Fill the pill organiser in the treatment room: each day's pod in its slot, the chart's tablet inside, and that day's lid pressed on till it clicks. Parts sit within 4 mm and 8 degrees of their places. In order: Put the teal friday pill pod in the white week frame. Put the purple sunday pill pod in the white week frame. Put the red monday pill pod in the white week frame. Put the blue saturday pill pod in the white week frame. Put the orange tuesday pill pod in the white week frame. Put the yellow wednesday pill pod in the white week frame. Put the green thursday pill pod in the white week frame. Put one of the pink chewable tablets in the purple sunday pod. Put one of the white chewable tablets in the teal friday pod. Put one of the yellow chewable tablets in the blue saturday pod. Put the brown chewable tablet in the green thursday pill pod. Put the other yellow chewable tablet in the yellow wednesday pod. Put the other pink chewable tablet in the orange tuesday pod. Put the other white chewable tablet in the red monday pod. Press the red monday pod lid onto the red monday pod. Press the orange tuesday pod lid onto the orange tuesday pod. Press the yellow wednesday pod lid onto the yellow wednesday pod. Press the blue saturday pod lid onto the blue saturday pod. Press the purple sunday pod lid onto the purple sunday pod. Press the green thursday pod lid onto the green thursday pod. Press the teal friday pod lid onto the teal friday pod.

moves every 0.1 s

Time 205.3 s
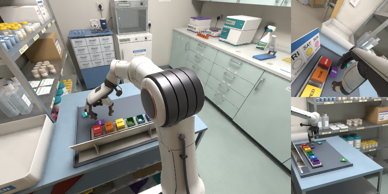C539 R440639376501600500402501480063t521524676i534608678m509608677r486557594l470556585e513543299

R479512497499487501500
R486517498499492501500
R493515499500496501500
hold
R501500499
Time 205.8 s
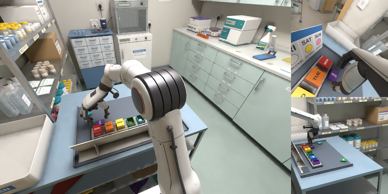C539 R432646375501600500406501466063t521524676i534608678m509608677r486557594l470556585e508547306

hold
hold
R501499499
hold
R502498498
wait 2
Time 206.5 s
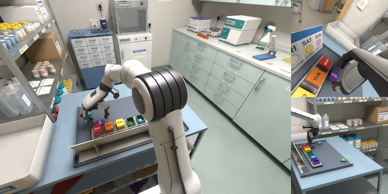C539 R433646375501600500406500466063t521524676i534608678m509608677r486557594l470556585e508546306

hold
R502508498
R502517496
R502518497
R501513499
